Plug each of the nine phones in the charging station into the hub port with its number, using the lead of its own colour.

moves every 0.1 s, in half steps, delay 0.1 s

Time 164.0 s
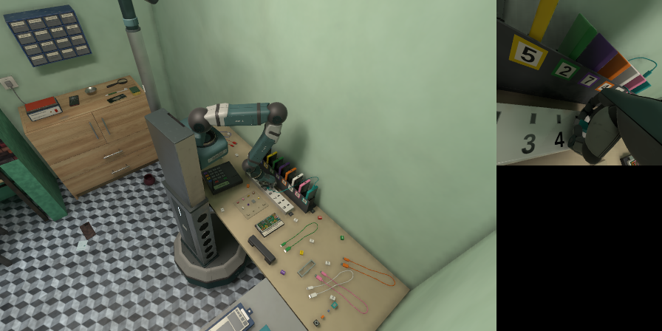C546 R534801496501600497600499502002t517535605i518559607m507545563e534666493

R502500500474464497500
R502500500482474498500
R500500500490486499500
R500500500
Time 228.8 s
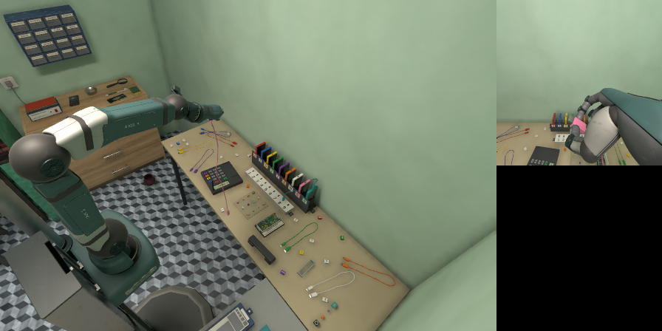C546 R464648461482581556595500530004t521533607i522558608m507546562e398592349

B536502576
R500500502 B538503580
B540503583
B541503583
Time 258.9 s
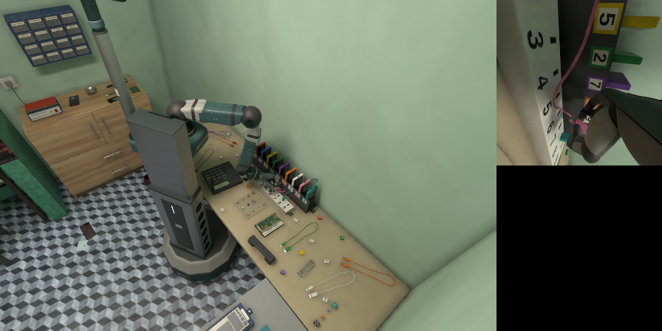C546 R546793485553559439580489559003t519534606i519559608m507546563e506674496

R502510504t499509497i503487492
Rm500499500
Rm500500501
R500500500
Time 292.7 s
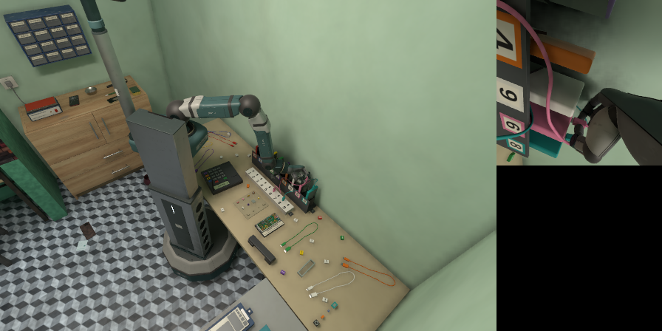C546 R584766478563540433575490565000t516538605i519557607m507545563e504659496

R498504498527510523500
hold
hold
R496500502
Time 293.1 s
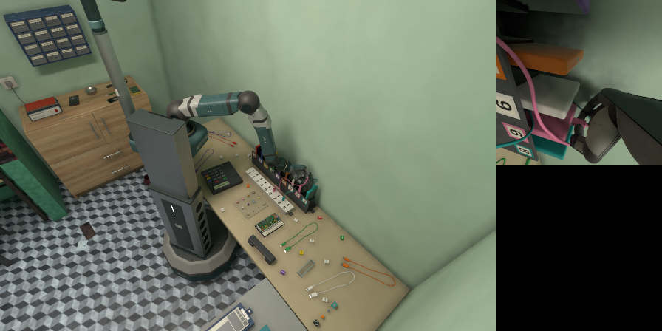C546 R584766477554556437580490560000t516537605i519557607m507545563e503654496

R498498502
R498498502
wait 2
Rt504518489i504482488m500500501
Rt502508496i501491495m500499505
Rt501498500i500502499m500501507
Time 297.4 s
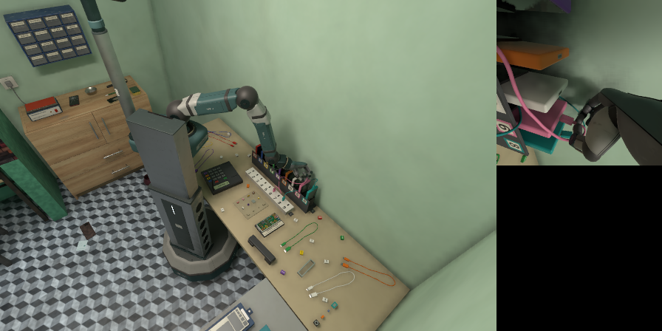C546 R584760477554556437580490560000t517538607i520552609m506544574e501649496

Rt502514491i502486489m500500498
Rt504521484i505478482m500500497
Rt504523483i506477481m500500497
Ri505480484m500500497
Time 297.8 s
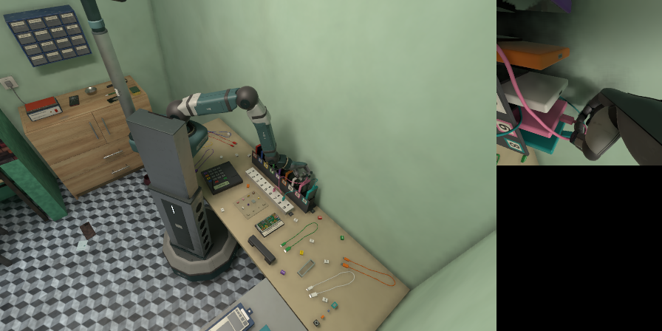C546 R584761477554556437580490560000t518541605i520549606m506544572e501649496

Rt504521485m500500497
Rm500500497
Rt504522484i505480483m500500497
Rm500500497
R500504500m500500497
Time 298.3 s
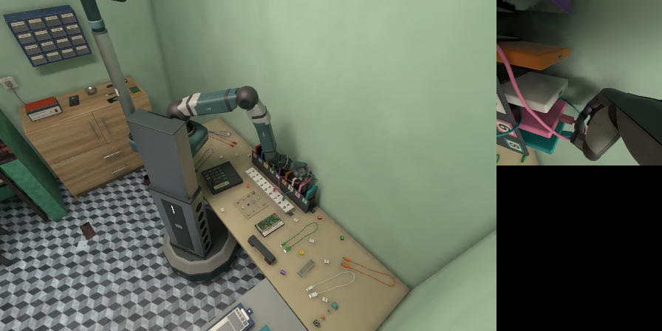C546 R584761477554556437580490560000t517541605i520549607m506544567e501649496

R498508500m500500497
R498510500
R498512500498500500500m500501498
R500512500494498497500
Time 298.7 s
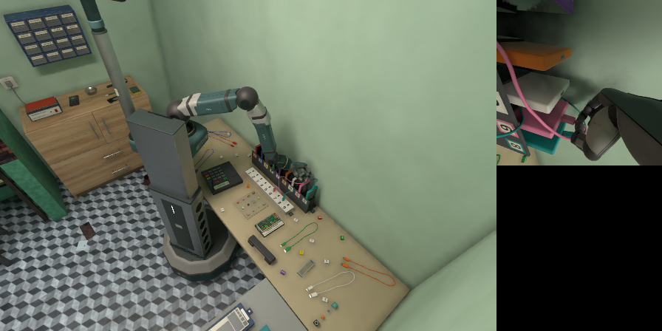C546 R584761477554556437580490560000t517542605i520549607m506544564e502649496

R500510502489496493500
R498510502498498498500
R494510501509504507500
R494510497515506512500
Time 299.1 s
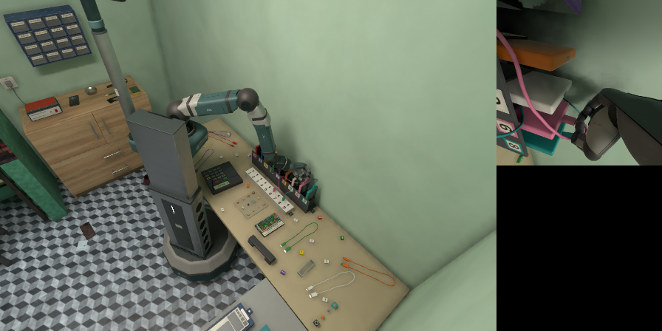C546 R584762478556553436579490561000t516542605i520549607m506545563e502651496

R495510492513508513500i505479482
R497512494505502506500
R498512498494498499500
R498512500492496497500
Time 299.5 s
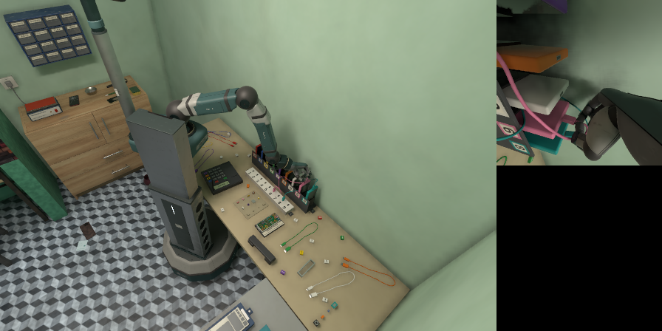C546 R584762477551560438581490558000t516542605i520549607m506545563e501649496

R498514502494496497500
hold
hold
hold
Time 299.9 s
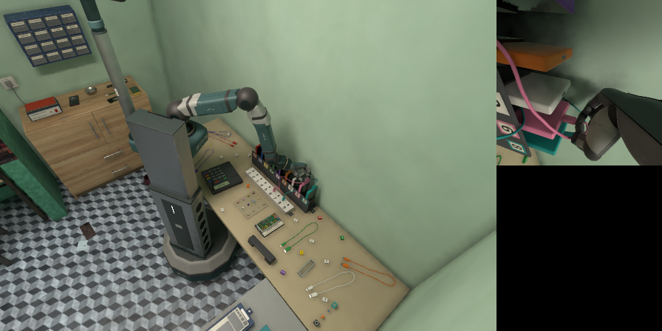C546 R584762477554556437580490559000t516542605i520549607m506545563e502650496

R498512500491496495500
R498514500487494491500
R496514500496498500500
R494512501509504509500
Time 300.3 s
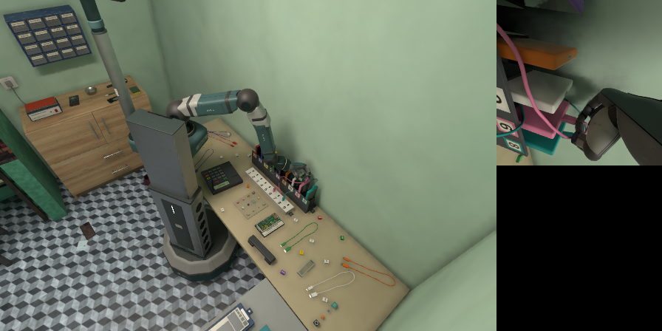C546 R584762477557552436578490561000t516542605i520549607m506545563e502652496

R494514497515506512500
R493514495513508513500
R495514494505502506500
R498514496494498499500
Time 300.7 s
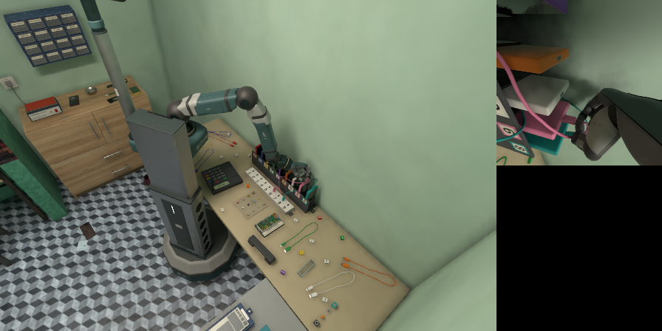C546 R584762477551560439581490557000t516542605i520550607m506545563e501649496

R496514500492496497500
R496516500494496497500
R496516500496498498500
hold
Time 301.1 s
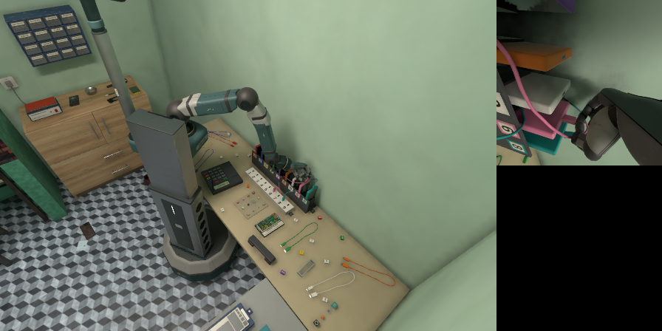C546 R584762477554556437580490559000t516542605i520549607m506545563e502650496

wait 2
R498512498t505519487i504482485m500500501
R498510500t503508495i501493493m500498503
R498508500t502495501i499508500m500498508
R498506500t501488503i498514501m500499510
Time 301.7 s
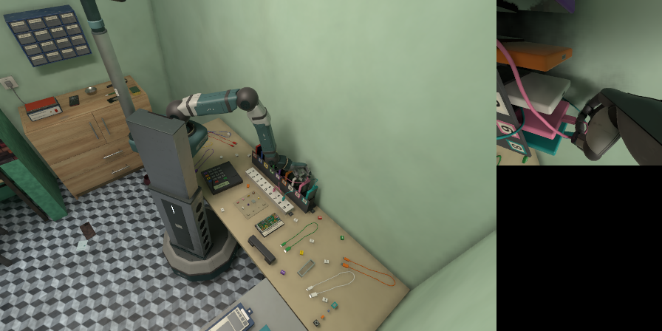C546 R584762477554556437580490559000t516542604i520550606m506544565e502650496

R498504500t501486504i497515502m500500506
R500500500i497512501m500501504
R502496500t501497500i499504501
R500496500i500499500
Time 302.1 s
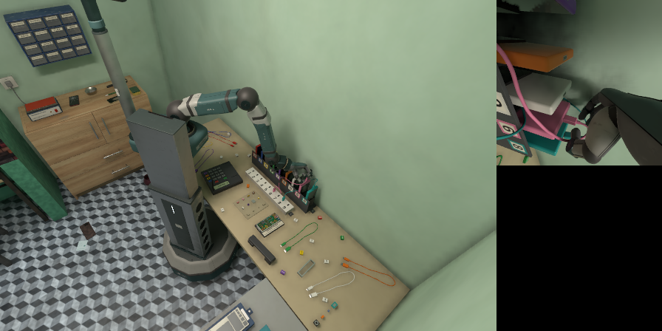C546 R584762477554556437580491560011t517529608i517566608m506543573e502650496

R498496502t500501499
R496494504
R493490507500498500500
R489488509
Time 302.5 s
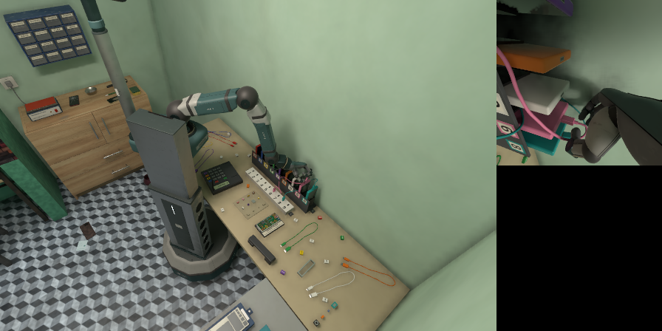C546 R583761478554556437580491560009t518530607i518564608m506544574e501649496

R489490507
R490494505
hold
R498500500
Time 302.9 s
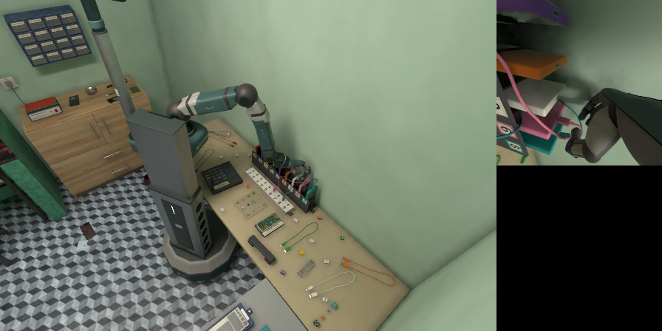C546 R581759479554556438579490561009t518530607i518564608m506544574e501646497

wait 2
R502474498
R506452495
R516454482499502506500
R529472467499504514500
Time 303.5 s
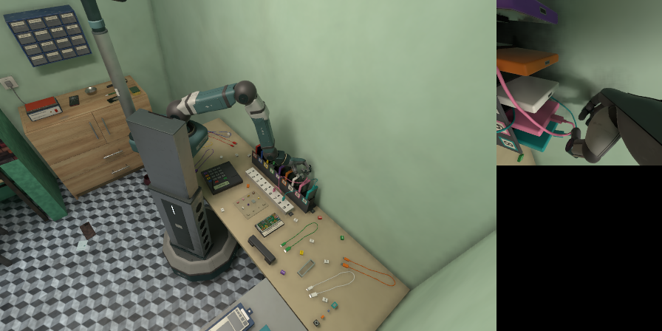C546 R582754479554556438579491560009t518530607i518564608m506544574e499642497

R534496462500504516500
R531516467501504514500
R520532480503504510500
R509538491505502506500
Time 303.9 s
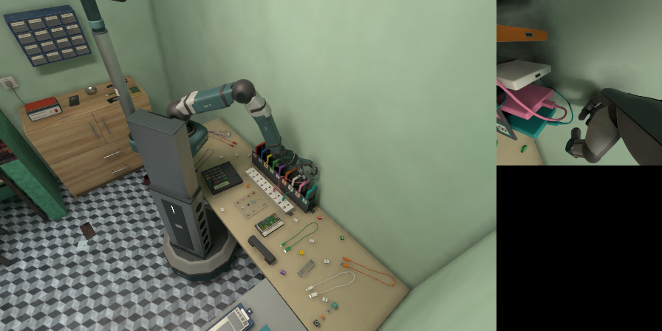C546 R588752472546561436581499558009t518530607i518564608m506544574e498641495

R505532493502502502500
R507526491502502502500
R505516493
R504508496
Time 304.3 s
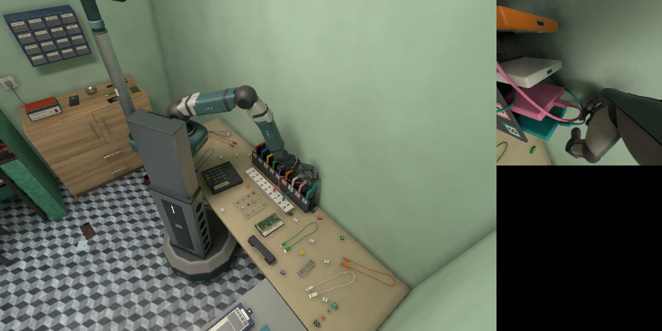C546 R589760470543564437583500556008t518530607i518563608m506544574e500647493

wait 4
Ri500502501
hold
hold
hold
R510502485498502500500i500503500
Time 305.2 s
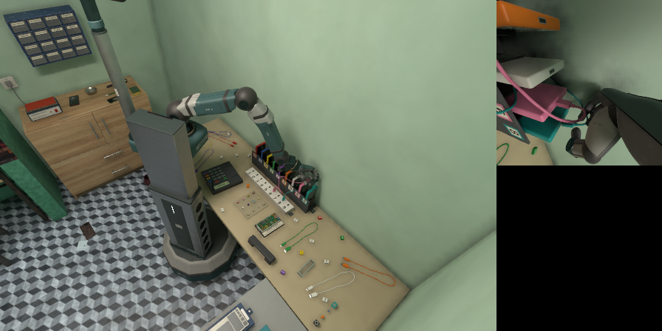C546 R590761470543565437583499556008t517530607i518562608m506544574e501648493

R518502478
R514500480
Ri499504501
Ri499505501
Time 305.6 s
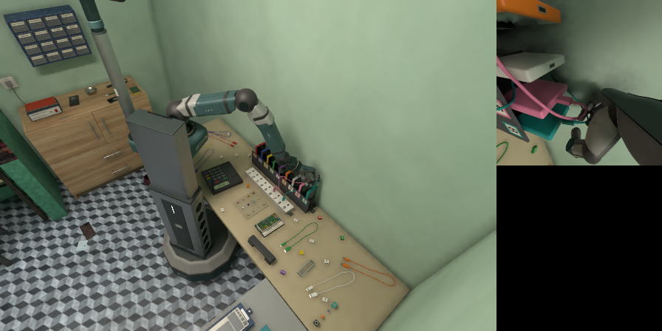C546 R591761468543564437583500556007t517530607i518561607m506544574e501649493

Ri499506501
Rt500505500i500497501
R509498487i500496501
Ri500495500
Rt500503500i501495500
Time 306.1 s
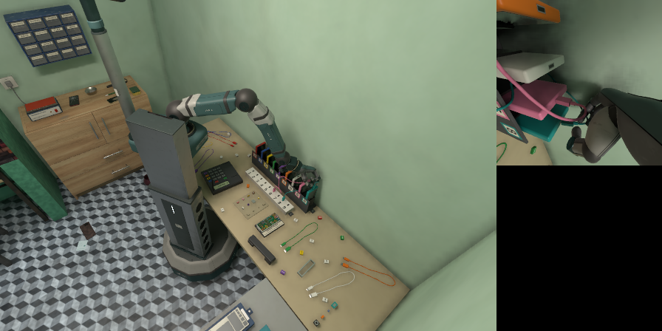C546 R592761468543564436583500556002t517533607i518557608m506544574e501650493

Ri501495500
Rt500502500
Rt500503500i500495499
Rt500503500i500495499
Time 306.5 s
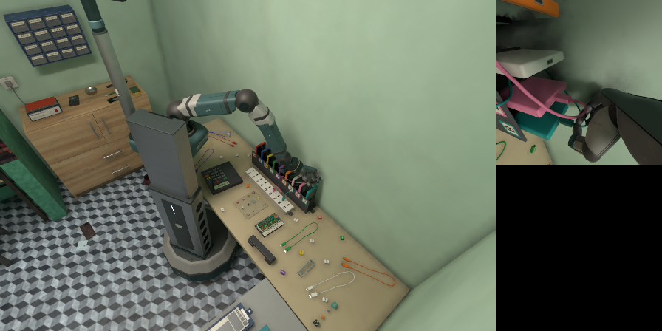C546 R592761467543564436583500556000t517536607i519552608m506544574e501650492

Rt500505499
Rt500506499i500500499
Rt501506496i501495496
Rt502515490i503486490m500500497
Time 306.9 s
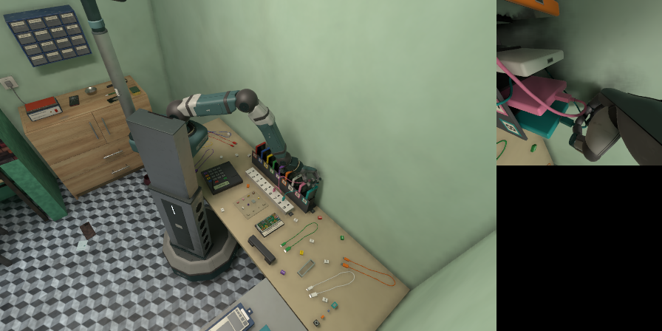C546 R592761467543564436583500555000t517538608i519551608m506544574e501650492

R500500500t504522483i505479483
Rt505524481i506478481m500500497
Rt504524481m500500497
Rm500500497
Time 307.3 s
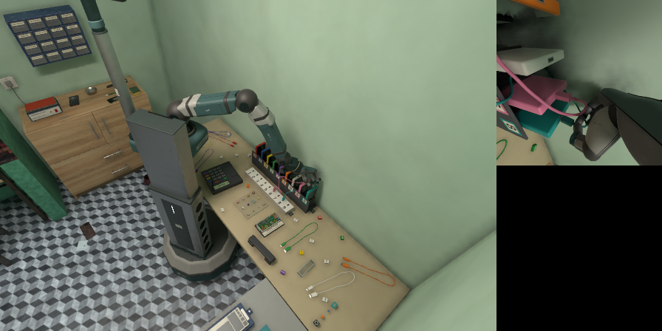C546 R592761467542564436583500555000t517539607i519550608m507544571e501650492

Rm500500497
Rm500500497
Rm500500497
R500504498m500500497
R498508498m500500497
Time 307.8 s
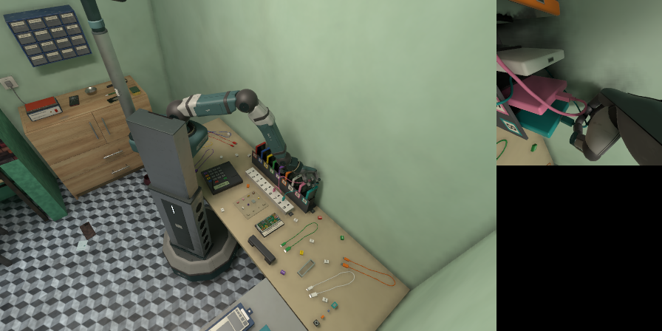C546 R592761467542564436583500555000t517539607i519550608m507544566e501650492

R498510496
R500514496500500500500m500501498
R500514498496498496500
R500512500491496495500
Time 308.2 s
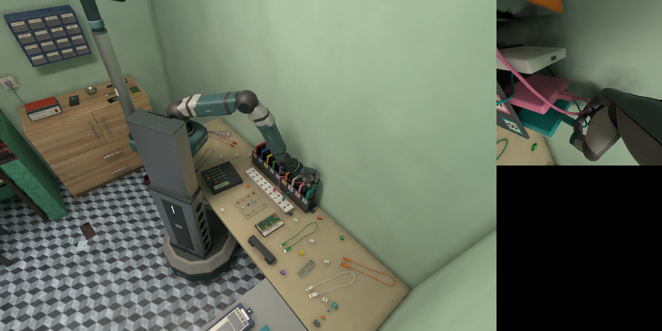C546 R592762466543563436583500555000t517539607i519550608m507545563e501651492

R498514500498498500500
R496514498507504507500
R495514494513508511500
R497514492515510510500
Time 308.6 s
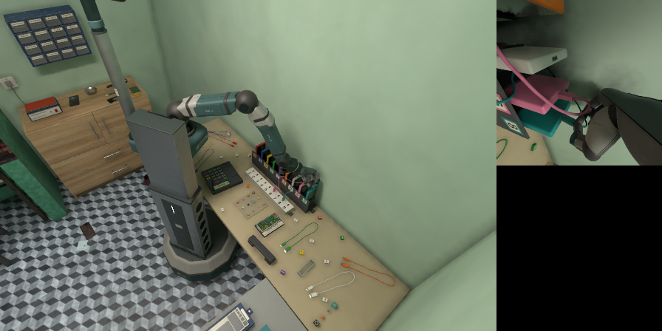C546 R592762466542564436584500555000t517540607i519551607m507545563e501651492

R499516494507504505500
R500516496496498498500
R498516500492496497500
R498518500492496497500
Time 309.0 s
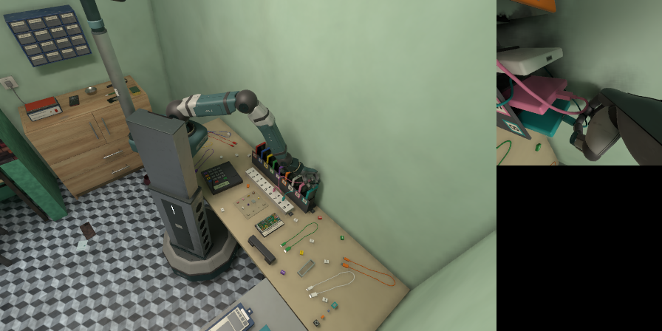C546 R592762466540566437585499553000t517540606i519551607m507545563e501651491

hold
hold
hold
R498514498t504523482
R500512500t503517488i504485488m500500502
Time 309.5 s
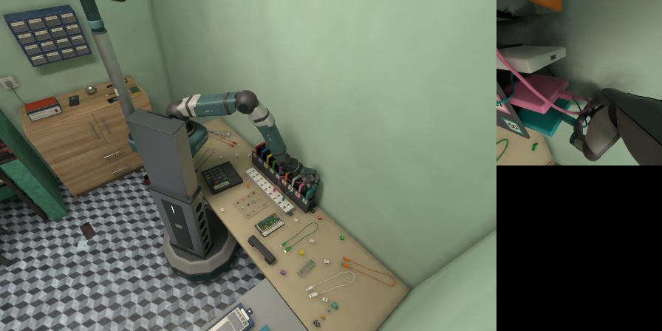C546 R592762466542564436584499554000t517540606i519551607m507545563e501651491

R500508500t501503497i500500497m500500504
R500506498t500492500i498512500m500499508
R500504498t500490501i498514501
R502502500t500489502i498513502
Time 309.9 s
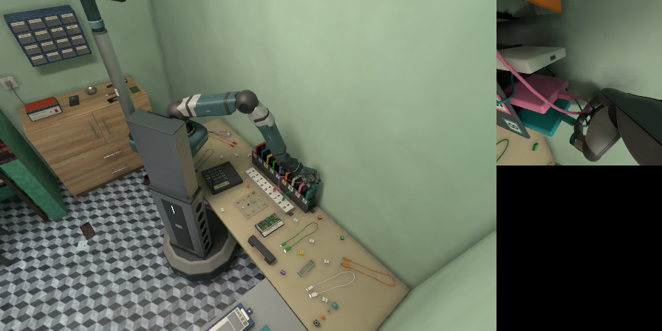C546 R592762466542564436584500554000t517539605i519554606m507544567e501651491

R502498500t500495500i499509501m499500502
R500496500t500499500m499500503
R498494504500500500500
R499492506t500501500m500500502
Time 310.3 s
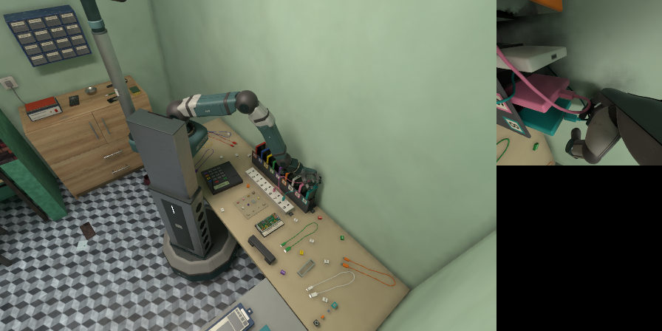C546 R592762465542564436584500555010t517529606i518566607m506544572e501651491

R495490509500498500500i499502501
R491488511i499501501
R491488509
R490490505i500499500
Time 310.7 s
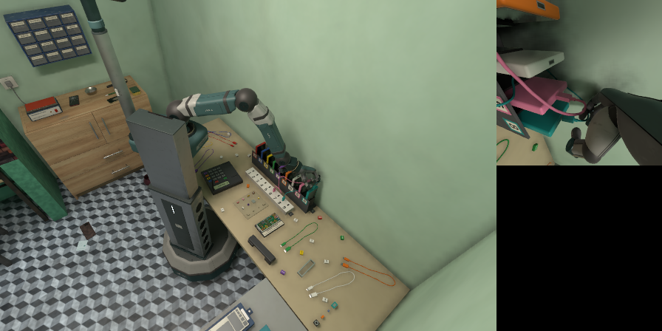C546 R590760467542564436583500555010t517530606i517566608m506544574e500648492

hold
Ri500498500
Ri500498500
hold
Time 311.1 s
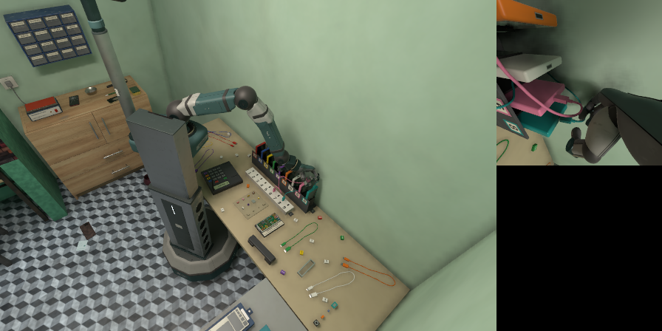C546 R589759468542564436583500555009t517530606i517565608m506544574e500647493

R502500498i500498499
R509506491
R517514486
R515510490500500500500
R506504497500500500500
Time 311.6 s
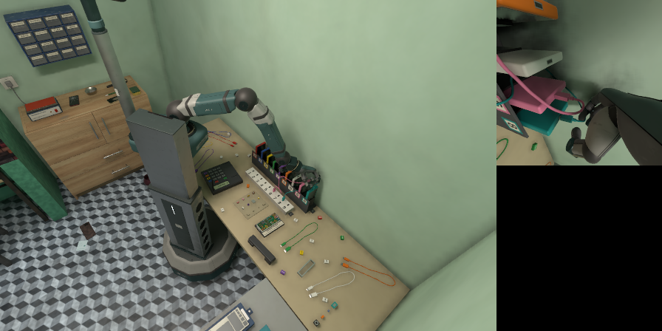C546 R591760466542564436584500555008t517530606i518564607m506544574e501649492

hold
hold
Rt500504500i500496501
hold
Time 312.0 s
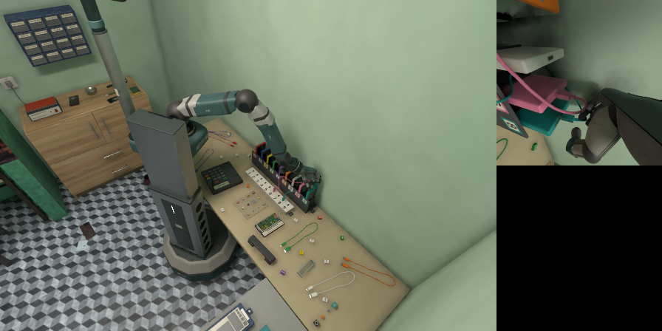C546 R592761466542564436584500555008t517530606i518563607m506544574e501650492

Ri500495500
Rt500502500i501494500
Rt500502500i501494500
Rt500502500i501495500
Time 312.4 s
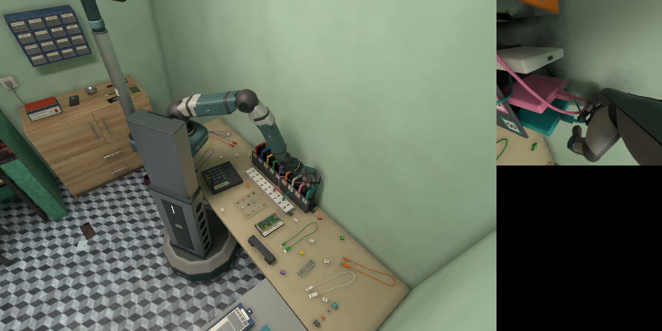C546 R592761466542564436584500555002t517534606i518558608m506544574e501650492

Rt500497500i500494499
Ri500494499
Ri501495499
Ri501495498
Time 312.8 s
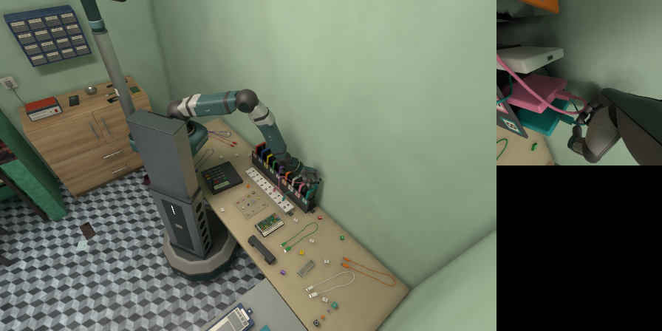C546 R592761466542564436584500555000t517534606i519552608m506544574e501650492

Rt501506497i501495496m500500499
Rt500505500i500497499m500500501
hold
Rt500502500i500498499m500500501
